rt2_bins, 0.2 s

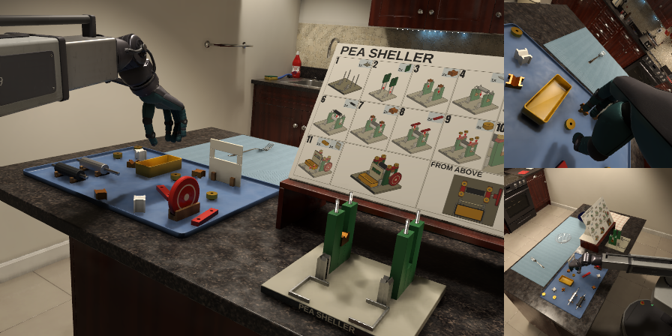R 681 380 114, 3 -7 -100, 97 23 1, 37, tips 15 22 121, 21 74 123, 4 74 123, -13 75 120, -28 76 107. Base. Camera 89 -548 381, 67 69 -29, 73 -68 7

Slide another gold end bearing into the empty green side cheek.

0 127 164 116 125 129 155 153 128 128 128 128 128 128 128 128 128 128 128 128 128 128 128 128 128 128
